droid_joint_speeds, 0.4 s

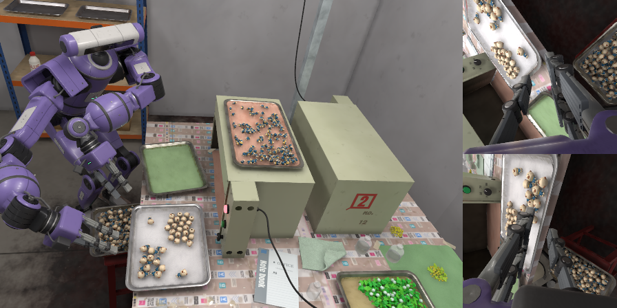R joints 79 76 -10 50 -72 78 -152, 785 -471 80, 54 56 -63, -44 -45 -78, 28. L joints 143 6 -86 70 -119 96 16, 635 -291 87, 67 15 -73, -72 -15 -68, 29. Torso joints 205. Camera 1351 -812 941, -40 68 -61, 80 59 13

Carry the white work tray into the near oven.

[0.25, -0.19, -0.13, -0.36, -0.12, 0.00, -0.21, 0.78, -0.09, -0.13, -0.09, -0.31, -0.08, -0.18, -0.12, 0.78, 0.000]
